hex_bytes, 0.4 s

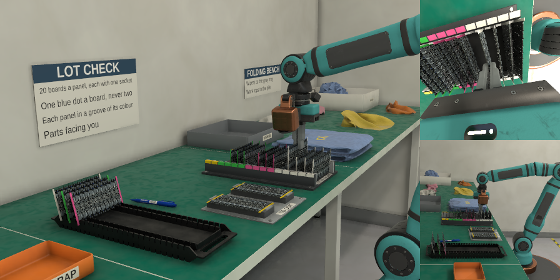R 254 306 1375, 1 100 0, 84 0 -54, 4. Camera 407, -1 20 98, 100 3 0

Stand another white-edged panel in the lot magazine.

7FB802913800800800FFF
